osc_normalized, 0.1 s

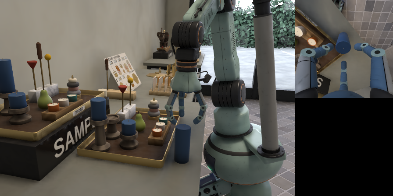R 217 253 153, 0 0 -100, 5 100 0, 61, tips 0 -38 146, 33 19 146, -33 19 146. Base. Camera 391 941 428, -8 -95 -29, -100 8 1

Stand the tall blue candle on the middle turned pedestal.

[0.004, -0.011, -0.050, 0.000, 0.000, 0.000, 0.15, 0.000, 0.000, 0.000, 0.000, 0.000, 0.000, 0.000, 0.000, 0.000, 0.000, 0.000, 0.000]
